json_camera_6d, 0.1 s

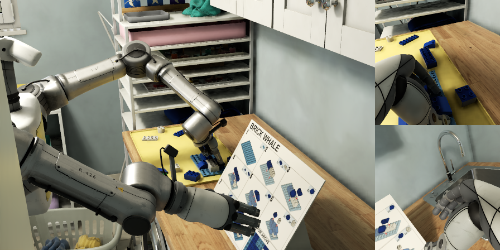R 111 183 1039, 55 29 78, 76 21 -61, 49, tips 13 18 134, 25 83 135, 7 84 136, -11 84 131. L 111 118 1770, 48 76 43, 26 34 -90, 26, tips 14 -21 134, 16 -80 136, 7 -47 79, -11 -43 71. Base. Camera 796, -4 -93 -36
{"right": {"position": [0.111, 0.183, 1.039], "rotation": [0.336, -0.936, 0.104, 0.763, 0.205, -0.613], "gripper": 0.049, "thumb": [0.013, 0.018, 0.134], "index": [0.025, 0.083, 0.135], "middle": [0.007, 0.084, 0.136], "ring": [-0.011, 0.084, 0.131]}, "left": {"position": [0.111, 0.118, 1.770], "rotation": [0.834, -0.550, 0.037, 0.264, 0.340, -0.903], "gripper": 0.026, "thumb": [0.014, -0.021, 0.134], "index": [0.016, -0.080, 0.136], "middle": [0.007, -0.047, 0.079], "ring": [-0.011, -0.043, 0.071]}, "base": [0.000, 0.000, 0.000]}

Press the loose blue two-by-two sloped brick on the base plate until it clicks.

{"right": {"position": [0.111, 0.183, 1.039], "rotation": [0.335, -0.936, 0.105, 0.763, 0.204, -0.613], "gripper": 0.049, "thumb": [0.013, 0.018, 0.134], "index": [0.025, 0.083, 0.135], "middle": [0.007, 0.084, 0.135], "ring": [-0.011, 0.085, 0.131]}, "left": {"position": [0.108, 0.101, 1.770], "rotation": [0.829, -0.556, 0.050, 0.263, 0.310, -0.914], "gripper": 0.026, "thumb": [0.014, -0.021, 0.134], "index": [0.016, -0.080, 0.136], "middle": [0.007, -0.047, 0.080], "ring": [-0.011, -0.043, 0.071]}, "base": [0.000, 0.000, 0.000]}
